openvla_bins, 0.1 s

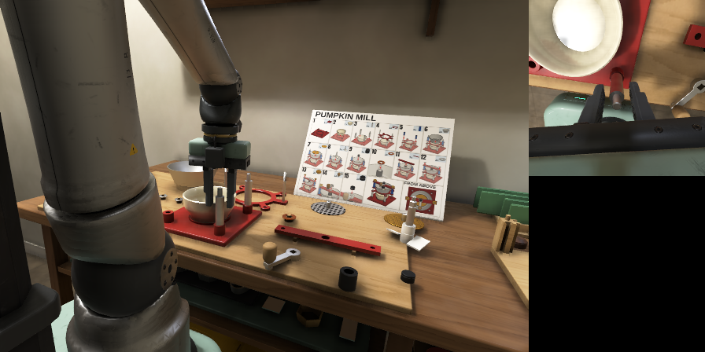R -90 49 604, -5 96 26, 99 8 -12, 32. Base. Camera 1117, 5 -96 -26

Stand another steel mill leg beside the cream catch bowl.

128 118 125 128 128 128 88 128 128 128
